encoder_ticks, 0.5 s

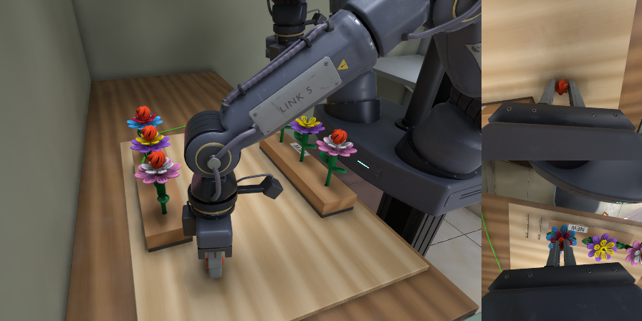R joints -41 14 -14 120 -14 64 21, 304 -111 196, -12 -3 -99, -25 97 0, 7. L joints -4 57 -5 72 -20 53 -2, 590 188 27, 0 0 -100, 26 96 0, 26. Torso joints 510. Base. Camera 681 511 432, -32 -79 -53, -93 37 2
1582,2207,1886,3411,1887,2773,2292,7,2007,2701,1994,2862,1821,2650,2027,26,510,0,0,2048

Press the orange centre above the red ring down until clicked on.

1587,2216,1884,3420,1885,2754,2290,9,2007,2701,1994,2861,1821,2651,2026,25,509,0,0,2048
